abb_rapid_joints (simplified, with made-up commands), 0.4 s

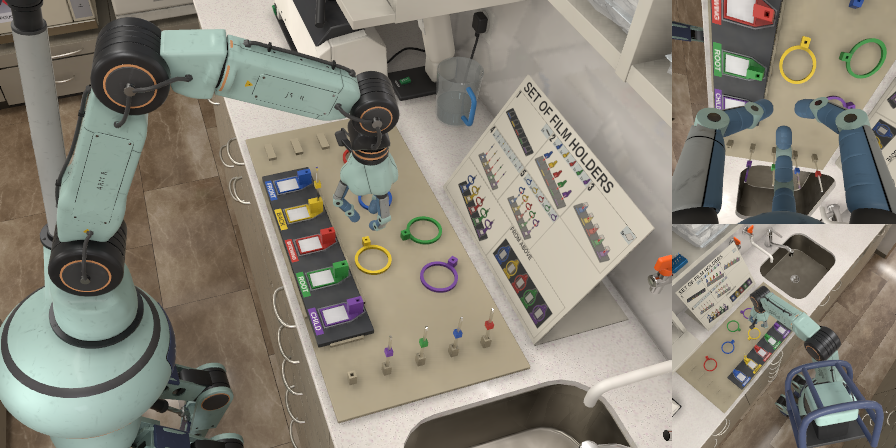R joints 9 8 96 3 67 6, 440 -60 171, 0 3 -100, 96 -28 -1, 26, tips 0 -21 146, 18 11 146, -18 10 147. Torso joints 225. Base. Camera 145 -868 1086, 19 65 -74, 96 -29 -1
MoveAbsJ [8.9,7.6,96.1,3.3,66.7,6.2], v10, fine, tool0;
g_MoveTo 25.7;
Set_thumb [0.0,-21.0,146.3];
Set_index [17.9,10.6,146.4];
Set_middle [-18.0,10.2,146.6];
Set_torso [225.2];
Set_base [0.0,0.0,0.0];

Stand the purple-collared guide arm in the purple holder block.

MoveAbsJ [22.6,11.9,92.5,4.7,66.8,-8.5], v300, fine, tool0;
g_MoveTo 25.9;
Set_thumb [0.0,-20.3,146.3];
Set_index [18.0,10.8,146.3];
Set_middle [-17.8,10.3,146.2];
Set_base [0.0,0.1,0.0];
